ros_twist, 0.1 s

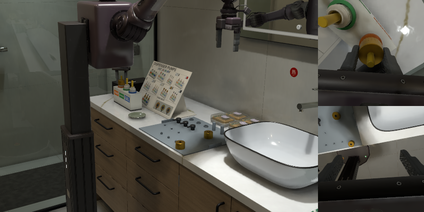R 460 -317 499, 0 0 -100, 0 -100 0, 110. L 367 694 145, 0 0 -100, -74 67 0, 45. Base. Camera -519 -1685 746, 42 86 -29, 90 -44 0

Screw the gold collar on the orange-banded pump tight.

right_twist: {linear: {x: 0.000, y: 0.000, z: 0.000}, angular: {x: 0.00, y: 0.00, z: 0.00}}
right_gripper: {position: 0.110}
left_twist: {linear: {x: 0.000, y: 0.000, z: 0.000}, angular: {x: 0.00, y: 0.00, z: -1.98}}
left_gripper: {position: 0.040}
cmd_vel: {linear: {x: 0.000, y: 0.000}, angular: {z: 0.00}}
